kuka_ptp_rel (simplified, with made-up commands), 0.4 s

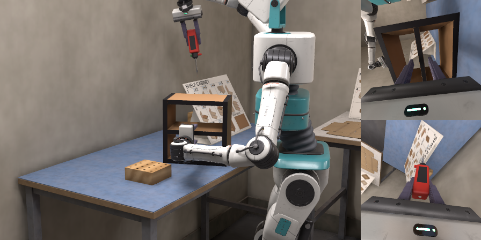R joints 141 37 -132 65 108 -115 99, 469 -438 445, -14 -36 -92, 99 1 -16, 42. L joints 3 36 -22 97 126 -68 -5, 366 60 130, 1 -100 0, 1 0 -100, 50. Torso joints 379. Base. Camera -29 2007 605, 22 -95 -21, -97 -22 0

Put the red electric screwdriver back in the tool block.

R: PTP_REL {A1 -6.63, A2 1.58, A3 -4.53, A4 -9.27, A5 -9.26, A6 5.33, A7 9.43}
R: GRIP(32.4)
L: PTP_REL {A1 -1.83, A2 4.36, A3 4.21, A4 -2.89, A5 4.76, A6 -5.72, A7 -2.87}
